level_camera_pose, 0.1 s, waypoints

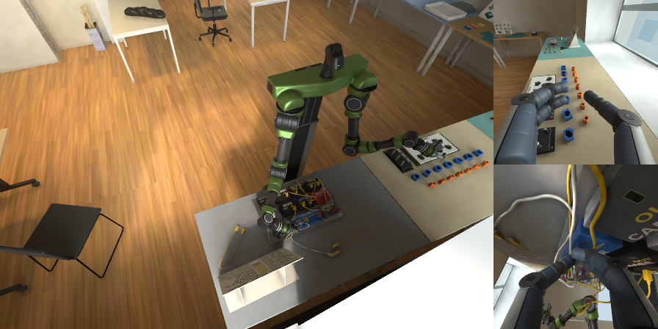R 273 1451 615, 62 70 35, -65 22 72, 1, tips 0 -9 144, 12 2 142, -12 16 148. L 1145 1168 962, 92 34 21, 19 9 -98, 23, tips 0 21 145, 12 -20 146, -12 -20 146. Base. Camera 1520, -1 80 60, 100 1 0
R568863404562570535435522572001t500500500i500500500m500500500 L786792491592534521519509402023t500500500i500500500m500500500 B500500500

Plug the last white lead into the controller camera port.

R567862405562571534435522572000t500514493i500497499m500482493
